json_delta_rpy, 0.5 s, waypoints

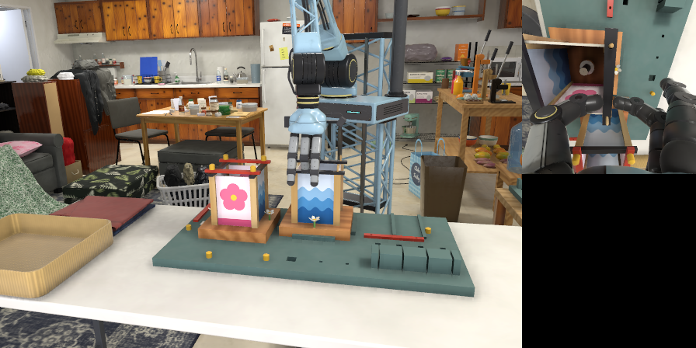R 679 297 212, 3 2 -100, 89 46 4, 14, tips 0 -22 158, 30 95 176, 0 16 160, -30 97 176. Base. Camera 1642 988 542, -71 -64 -27, -66 75 -3

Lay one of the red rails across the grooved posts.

{"arm": {"position": {"x": -0.1, "y": -0.1, "z": -0.2}, "grip": 0.18, "thumb": {"thumb_x": 0.0, "thumb_y": -5.4, "thumb_z": 0.0}, "index": {"index_x": 0.0, "index_y": 29.0, "index_z": -18.2}, "middle": {"middle_x": 0.0, "middle_y": 8.1, "middle_z": 0.0}, "ring": {"ring_x": 0.0, "ring_y": 26.6, "ring_z": -17.6}}, "base": {"forward": 0.1, "left": 0.0, "turn_left": 0.0}}
